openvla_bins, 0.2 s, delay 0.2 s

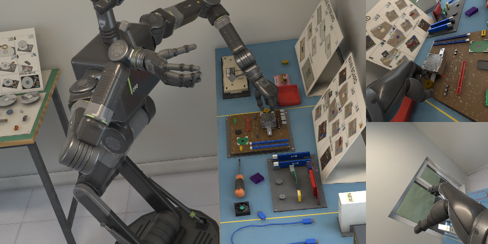R 30 -168 1551, 98 -17 -5, 7 63 -78, 96, tips 15 -12 123, 21 106 124, 4 106 125, -13 107 122, -28 104 102. L 334 -48 2338, 15 80 58, -68 -34 65, 17, tips 15 -24 124, 15 -69 125, 7 -43 72, -9 -39 63, -22 -40 57. Base. Camera 1435, -16 -79 -59

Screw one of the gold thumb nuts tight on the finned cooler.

128 128 128 128 128 128 255 128 128 128 128 128 128 128 128 128 128 128 128 128 128 128 128 128 128 117 72 87 45 128 128 128 128 128 128 128 128 128 128 128 129 128 128 128 128 128 128
